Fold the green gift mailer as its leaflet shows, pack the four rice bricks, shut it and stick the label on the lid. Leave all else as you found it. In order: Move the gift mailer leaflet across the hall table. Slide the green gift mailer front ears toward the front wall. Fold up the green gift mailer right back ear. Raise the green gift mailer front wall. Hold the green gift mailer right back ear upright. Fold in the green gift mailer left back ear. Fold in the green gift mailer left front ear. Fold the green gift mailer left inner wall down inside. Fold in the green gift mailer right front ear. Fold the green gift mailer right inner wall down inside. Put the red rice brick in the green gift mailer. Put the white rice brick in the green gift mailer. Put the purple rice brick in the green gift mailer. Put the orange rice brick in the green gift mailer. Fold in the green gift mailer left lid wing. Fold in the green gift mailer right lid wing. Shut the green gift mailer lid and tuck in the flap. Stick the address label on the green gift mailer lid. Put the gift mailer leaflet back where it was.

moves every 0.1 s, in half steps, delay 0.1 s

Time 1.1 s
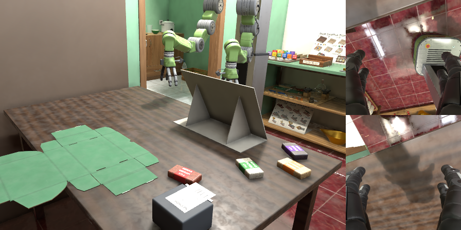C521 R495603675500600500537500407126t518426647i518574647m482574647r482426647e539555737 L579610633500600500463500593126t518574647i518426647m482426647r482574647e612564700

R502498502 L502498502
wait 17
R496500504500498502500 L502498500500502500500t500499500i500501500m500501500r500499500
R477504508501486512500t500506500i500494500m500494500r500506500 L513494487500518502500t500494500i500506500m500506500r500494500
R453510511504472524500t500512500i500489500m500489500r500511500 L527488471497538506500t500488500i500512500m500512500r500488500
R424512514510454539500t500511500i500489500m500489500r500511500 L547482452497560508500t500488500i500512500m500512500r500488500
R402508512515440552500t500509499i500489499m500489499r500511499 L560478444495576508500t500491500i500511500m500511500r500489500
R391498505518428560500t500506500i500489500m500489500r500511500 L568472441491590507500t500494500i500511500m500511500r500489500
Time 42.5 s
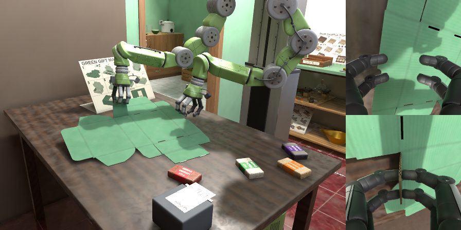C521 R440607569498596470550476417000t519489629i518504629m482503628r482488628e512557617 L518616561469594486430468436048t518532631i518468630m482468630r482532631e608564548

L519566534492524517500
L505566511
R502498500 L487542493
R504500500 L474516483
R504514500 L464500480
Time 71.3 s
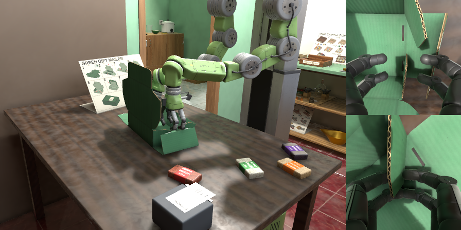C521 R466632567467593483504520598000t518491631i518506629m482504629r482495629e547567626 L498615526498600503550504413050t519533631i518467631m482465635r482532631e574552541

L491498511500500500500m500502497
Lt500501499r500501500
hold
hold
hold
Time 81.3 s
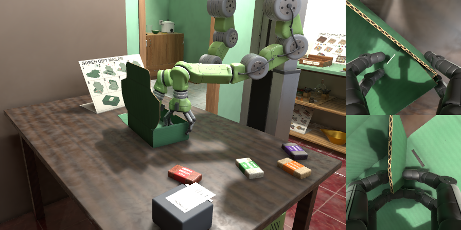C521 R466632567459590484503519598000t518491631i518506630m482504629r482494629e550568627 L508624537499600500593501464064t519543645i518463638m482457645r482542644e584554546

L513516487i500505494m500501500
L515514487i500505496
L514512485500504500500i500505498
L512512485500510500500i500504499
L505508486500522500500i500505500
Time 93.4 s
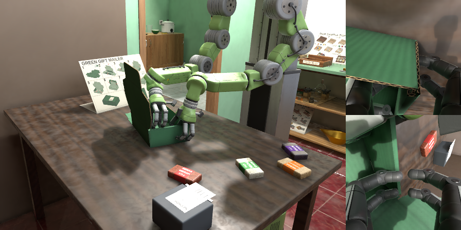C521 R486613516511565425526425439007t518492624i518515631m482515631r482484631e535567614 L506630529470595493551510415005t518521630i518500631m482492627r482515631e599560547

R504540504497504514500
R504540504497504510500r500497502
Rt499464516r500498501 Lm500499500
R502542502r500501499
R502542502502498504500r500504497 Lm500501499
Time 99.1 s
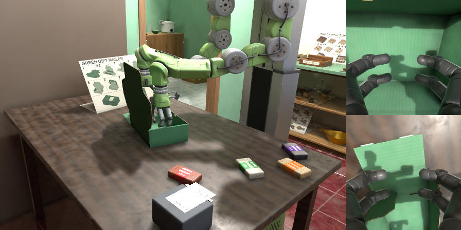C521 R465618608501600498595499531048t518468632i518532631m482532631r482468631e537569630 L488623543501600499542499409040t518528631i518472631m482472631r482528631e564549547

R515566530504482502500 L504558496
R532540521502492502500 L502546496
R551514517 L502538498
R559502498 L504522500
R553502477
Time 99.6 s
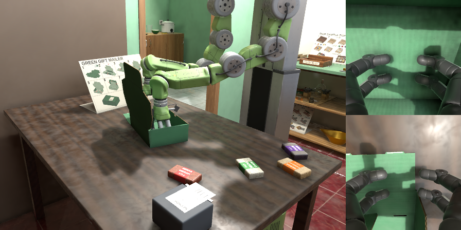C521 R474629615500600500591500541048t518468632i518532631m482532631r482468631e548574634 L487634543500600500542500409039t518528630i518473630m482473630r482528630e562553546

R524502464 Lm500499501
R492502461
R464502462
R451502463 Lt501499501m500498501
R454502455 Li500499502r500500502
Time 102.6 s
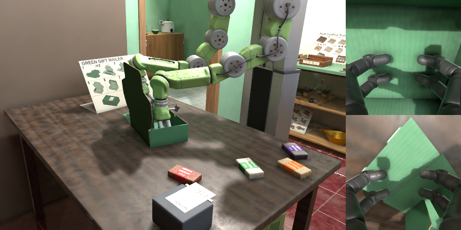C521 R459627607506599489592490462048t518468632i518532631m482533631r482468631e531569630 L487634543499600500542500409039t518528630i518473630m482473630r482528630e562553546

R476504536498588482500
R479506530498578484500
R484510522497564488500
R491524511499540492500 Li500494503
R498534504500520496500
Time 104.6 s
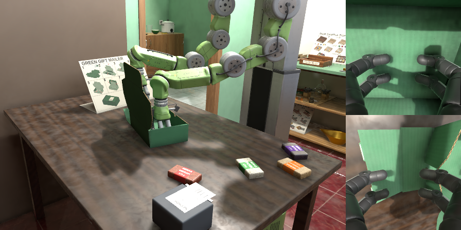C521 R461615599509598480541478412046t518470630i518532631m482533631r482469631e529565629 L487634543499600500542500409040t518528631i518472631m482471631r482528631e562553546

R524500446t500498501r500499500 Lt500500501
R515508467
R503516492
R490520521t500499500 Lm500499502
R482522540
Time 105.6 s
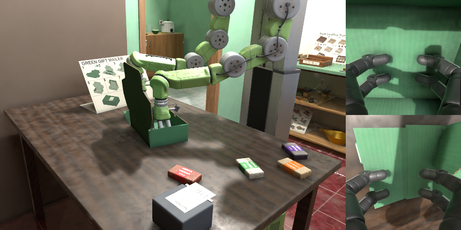C521 R459626603511597479541477412048t518468631i518532631m482533631r482468631e528567631 L487634543499600500542500409040t518528631i518472631m482471631r482528631e562553546

R515530467502500502500
R516522463506500505500 Li500494503
R516514463509500507500 Lt501500500m500500501
R515496471515500508500
R510476481517500508500
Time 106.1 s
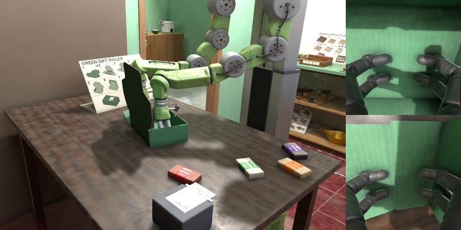C521 R463631596507598484542482411048t518468631i518532631m482533631r482468631e531568628 L487634543499600500541500409040t519528631i518472631m482472631r482528631e562553546

R508464485513500507500
R508460483510500505500e505500488 Lr500503502
R513456473510500503500e503498486 Li500495503m500500501
R518450460510500503500e500492482
R524452446e500488478 Lt499500500
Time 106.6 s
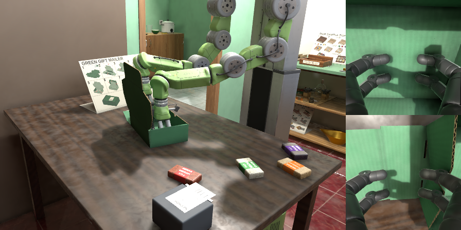C521 R465621591502600495542495410048t518468631i518532631m482533631r482468631e534568625 L487634543499600500541500409040t519528631i518472631m482472631r482528631e562553546

R528462439
R528476439
R525486446
R515494467
R505496486
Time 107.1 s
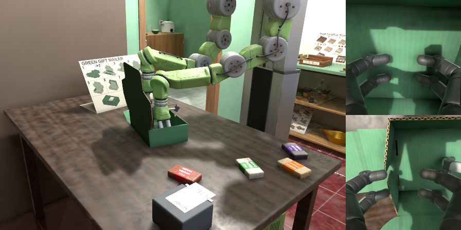C521 R472614577501600497542497409048t518468631i518532631m482533631r482468631e534566620 L487634543499600500542501409040t518528630i518472630m482472631r482528630e562553546

Lm500501501
Lr500502502
hold
hold
R489498525498500500500
R479494552494500497500
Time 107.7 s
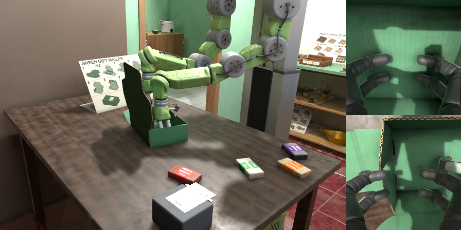C521 R472614576502600497542496410048t518468631i518532631m482533631r482468631e534565620 L487634543499600500542501409040t518528630i518472630m482472631r482528630e562553546

R468492577490502495500
R463494593488502495500 Lt500501501
R455500604486500495500
R455510606487500493500
R456530598487500493500
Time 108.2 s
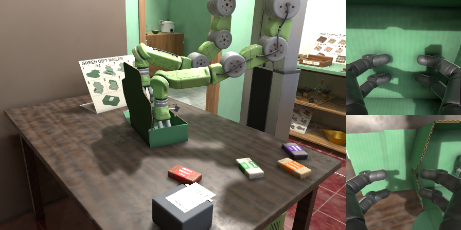C521 R464613595505599488542487410048t518468631i518532631m482533631r482468631e532565627 L487634543499600500542501409040t518528631i518472630m482472631r482528630e562553546

R461550585490500495500
R471568567494500497500 Lr500501502
R481574548
R492568523 Lt501500501
R498554502
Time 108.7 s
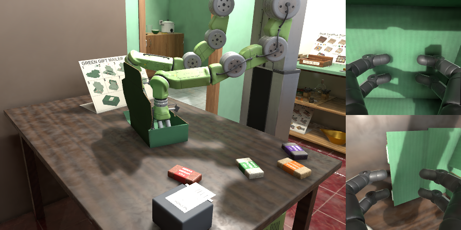C521 R455626615511597479541477412048t518468631i518532631m482533631r482468631e525566634 L487634543499600500542501409040t518528631i518472630m482472631r482528630e562553546

R505532486 Lm500501500
R510512477500500502500
R513500473
R513498473
R510492477 Lr500501502
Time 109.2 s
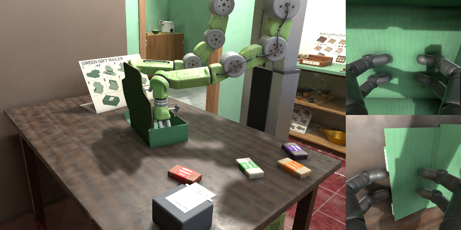C521 R456633612510597479541477412048t518468631i518532631m482533631r482468631e527568633 L487634543499600500541500409039t519527631i518472630m482472631r482528630e562552546

R508484479 Lt500501500
R508476481
R510470481
R511462475 Lt499501501m500500501
R515462469
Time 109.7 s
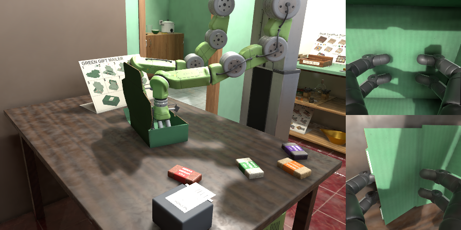C521 R459628607509597479541477412048t518468631i518532631m482533631r482468631e529567632 L487634543499600500542500409040t519528630i518472630m482473630r482528630e562553546

R516462461 Lt499501501r500500503
R519466456
R521474452r500501500e507502487
R521484456r500501500e507504489 Lr500500502
R508502483r500501500e502504496
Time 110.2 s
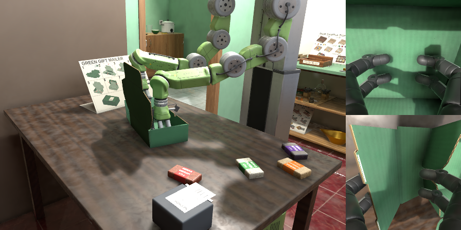C521 R463620598509597480541478412049t518467631i518532631m482533631r482467631e531567629 L487634543499600500542500409040t518528631i518472630m482472631r482528631e562553546

R493516513r500502500e496504504 Lm500499500e500502500
R487532531
R487538531t500502500
R495544514r500502500
R502544496502502502500r500501500 Lt501501500
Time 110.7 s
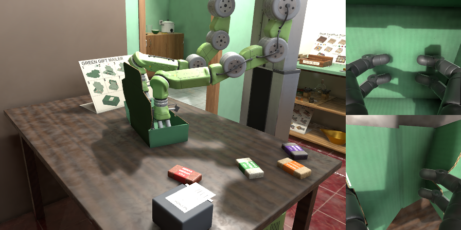C521 R462624600510597479541477412049t518468631i518532631m482533631r482468631e530568630 L487634543499600500542500409040t518528631i518472630m482472630r482528631e562553546

R512536477506500503500r500499500
R518524466512500505500 Lt501501501
R518500466515500508500r500501500
R517490472515500508500t501505500r500503499
R512490479t501507500r500505499 Lm500500501
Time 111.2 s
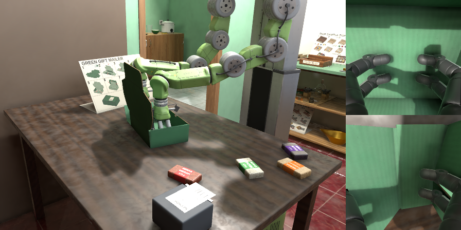C521 R463630598506599486541485410053t518463631i518532631m482532631r482464632e532569628 L487634543499600500542500409040t519529631i518473630m482472630r482529631e562553546

Rt500507499r500506499
R503500494500502500500
Rt500506499r500505499
Rt500505499r500505499 Li500495504
R505500494 Lt499500501
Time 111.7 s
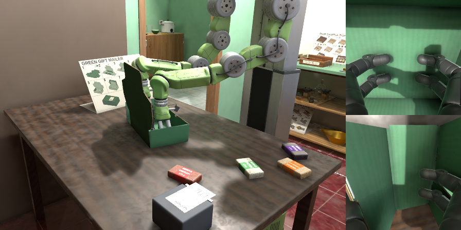C521 R464628596504599491541490410049t519467631i518532631m482533631r482467631e533569627 L487634543499600500542500409040t519528631i518472630m482472631r482528631e562553546

R507490489504500502500r500504500
R510476481508500503500 Lt499499500
R515458467510500503500
R521448454508500503500
R528452441t499503500r500502500 Li500494503r500499501
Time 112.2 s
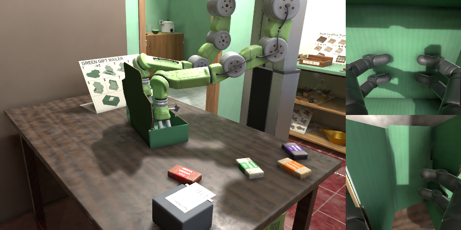C521 R465623593503600495541494409048t519469631i518532631m482532631r482468631e534569626 L487634543499600500542500409039t518528631i518473631m482472631r482529631e562553546

R531462433502500500500
R531476433
R526486440t500501501
R516496465t500500501 Lm500501500
R507500487t500499501r500500499 Lt501501500
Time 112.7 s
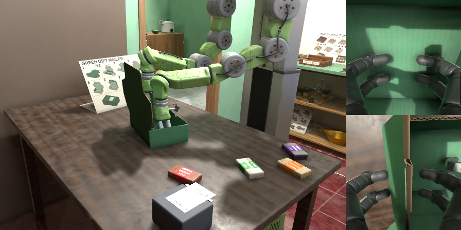C521 R472614578501600497542497409046t518470631i518532631m482532631r482470631e535566621 L487634543499600500542501409039t518527631i518472631m482472631r482528630e562553546

Rr500499500
Rt501499500r500498500 Lr500499502
R498500502t501497504i500503504m500502504r500496504
R492502519498500500500t501493511i500508511m500508511r500492511
R484506541t501488515i500509513m500506511r500491513
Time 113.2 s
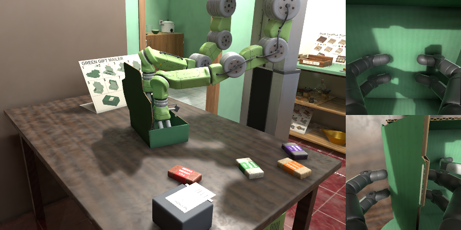C521 R472614577502600497542497409049t519468632i518533632m482533632r482468632e535565620 L487634543499600500542500409040t519528630i518472630m482472630r482528630e562553546

R476506558496500498500m500507509r500492510
R474502564494502497500t500496504r500497504 Li500495504
R472496563492502497500t499500499 Lm500501501
R474484560492500497500t499501497
R477456548490500495500 Lt499501501
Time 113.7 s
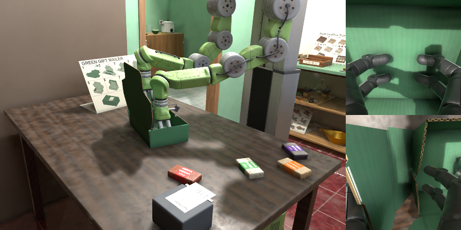C521 R467615590503600492541492409069t519457647i518542644m482543644r482457645e534566625 L487634543499600500542500409040t519528630i518472630m482472630r482528630e562553546

R482428538490500495500i500499500e479476512 Lt499500501
R482414536490500495500e475462512 Le498504500
R482418542490500495500
R474446562492500495500
R466480579494500495500 Lt501500500
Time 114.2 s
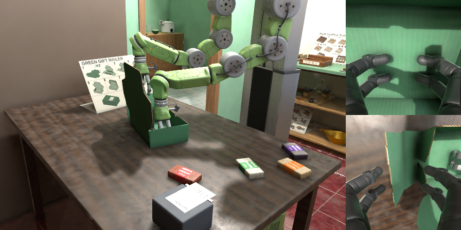C521 R461596603507598482540481410069t518458644i518542645m482543644r482457644e527557630 L487634543499600500542500409040t518528631i518472631m482473631r482528631e562553546

R464498577496500498500
R472502561496500498500
R484502535 Lm500499500
hold
Lm500499500
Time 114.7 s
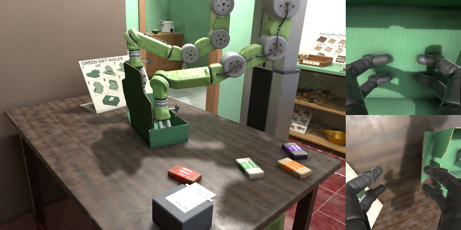C521 R454596617510597479540477411069t518458644i518542645m482543644r482457644e522555635 L487634543499600500542500409039t519528631i518472631m482473631r482528631e562553546

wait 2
Lt499500500i500495503r500500501
hold
R500500498
Lt500501500
Lr500500502
hold
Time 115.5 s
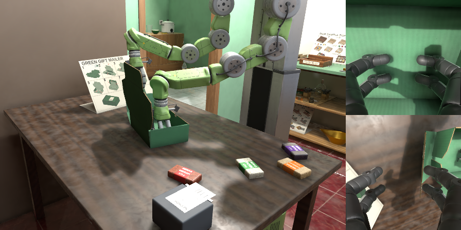C521 R454596617510597479540477411069t518458644i518542645m482543644r482457644e522555634 L487634543499600500542500409040t518528630i518472630m482472630r482528630e562553546

hold
R495522510
R492548519498500500500e499518508 Li500495504m500499501
R492574517496500500500
R497586508496500500500
R503592494 Lt500500501
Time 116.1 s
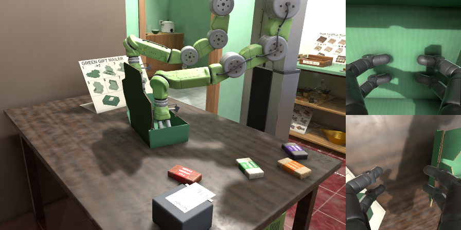C521 R453607620511597478540475412069t518458644i518542645m482543644r482457644e522558636 L487634543499600500542500409040t518528630i518472630m482473630r482528630e562553546

R510586479498500500500
R521558456496500500500
R528522437
R531488431496500500500
R531468433494500499500
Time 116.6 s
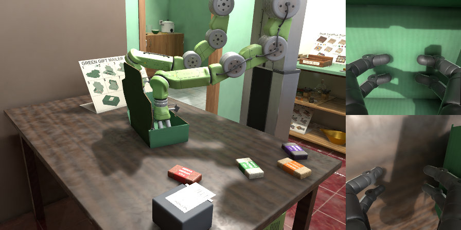C521 R458620609512596475540472412069t518458644i518542645m482543644r482457644e527565633 L487634543499600500542500409040t518528631i518472630m482472630r482528630e562553546

R529462435494500499500
R531464433496500498500 Lm500498501
R531470431
R531480429498500498500
R531492431
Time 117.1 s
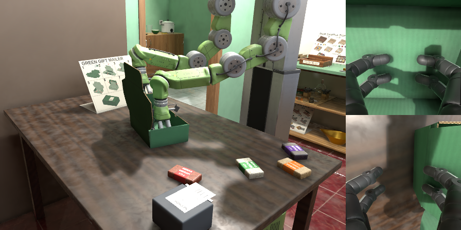C521 R465612593512595473539470413068t518458644i518542645m482542644r482457644e531564630 L487634543500600500542500409040t518528631i518472630m482472630r482528630e562553546

R529500435
R528512439i500507501 Lt501500500
R525524448i500509501m500506501
R516532465504500502500i500508501
R508540485506500503500m500501500
